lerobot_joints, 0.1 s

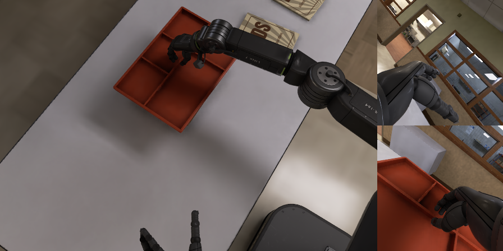R joints 87 16 -78 26 -100 52 -169, 774 -208 969, 5 14 -99, 100 1 5, 14, tips 13 26 104, 19 53 105, 5 52 105, -9 35 48, -19 35 43. L joints 43 54 -11 142 18 -73 138, 494 231 1269, 78 -61 12, -60 -79 -9, 81, tips 13 10 103, 18 -89 104, 3 -89 105, -11 -90 102, -24 -88 86. Torso joints 680. Camera 431 269 1980, 19 -29 -94, -84 -54 0
{"right_j1.pos": 87.3, "right_j2.pos": 15.9, "right_j3.pos": -78.3, "right_j4.pos": 25.8, "right_j5.pos": -99.9, "right_j6.pos": 51.5, "right_j7.pos": -169.0, "right_grip.pos": 17, "right_thumb_x.pos": 13.0, "right_thumb_y.pos": 26.0, "right_thumb_z.pos": 104.2, "right_index_x.pos": 19.2, "right_index_y.pos": 53.1, "right_index_z.pos": 104.9, "right_middle_x.pos": 4.9, "right_middle_y.pos": 52.4, "right_middle_z.pos": 105.1, "right_ring_x.pos": -8.8, "right_ring_y.pos": 34.6, "right_ring_z.pos": 48.2, "right_little_x.pos": -18.6, "right_little_y.pos": 34.9, "right_little_z.pos": 43.5, "left_j1.pos": 43.0, "left_j2.pos": 54.0, "left_j3.pos": -10.8, "left_j4.pos": 142.5, "left_j5.pos": 18.0, "left_j6.pos": -73.0, "left_j7.pos": 137.9, "left_grip.pos": 100, "left_thumb_x.pos": 12.6, "left_thumb_y.pos": 10.3, "left_thumb_z.pos": 103.3, "left_index_x.pos": 17.8, "left_index_y.pos": -89.0, "left_index_z.pos": 104.3, "left_middle_x.pos": 3.3, "left_middle_y.pos": -89.5, "left_middle_z.pos": 105.3, "left_ring_x.pos": -10.6, "left_ring_y.pos": -90.1, "left_ring_z.pos": 102.1, "left_little_x.pos": -23.6, "left_little_y.pos": -87.9, "left_little_z.pos": 85.7, "t1.pos": 680.4}

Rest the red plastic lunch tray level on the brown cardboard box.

{"right_j1.pos": 89.4, "right_j2.pos": 25.7, "right_j3.pos": -80.6, "right_j4.pos": 44.8, "right_j5.pos": -104.2, "right_j6.pos": 52.2, "right_j7.pos": -158.0, "right_grip.pos": 52, "right_thumb_x.pos": 13.0, "right_thumb_y.pos": 11.0, "right_thumb_z.pos": 104.2, "right_index_x.pos": 19.2, "right_index_y.pos": 69.1, "right_index_z.pos": 104.9, "right_middle_x.pos": 4.9, "right_middle_y.pos": 67.4, "right_middle_z.pos": 105.1, "right_ring_x.pos": -8.9, "right_ring_y.pos": 34.5, "right_ring_z.pos": 52.3, "right_little_x.pos": -18.6, "right_little_y.pos": 33.9, "right_little_z.pos": 46.5, "left_j1.pos": 43.1, "left_j2.pos": 54.0, "left_j3.pos": -10.9, "left_j4.pos": 142.6, "left_j5.pos": 18.0, "left_j6.pos": -73.2, "left_j7.pos": 137.9, "left_grip.pos": 100, "left_thumb_x.pos": 12.6, "left_thumb_y.pos": 10.3, "left_thumb_z.pos": 103.3, "left_index_x.pos": 17.8, "left_index_y.pos": -89.0, "left_index_z.pos": 104.3, "left_middle_x.pos": 3.3, "left_middle_y.pos": -89.5, "left_middle_z.pos": 105.3, "left_ring_x.pos": -10.6, "left_ring_y.pos": -90.1, "left_ring_z.pos": 102.1, "left_little_x.pos": -23.6, "left_little_y.pos": -87.9, "left_little_z.pos": 85.8, "t1.pos": 680.4}
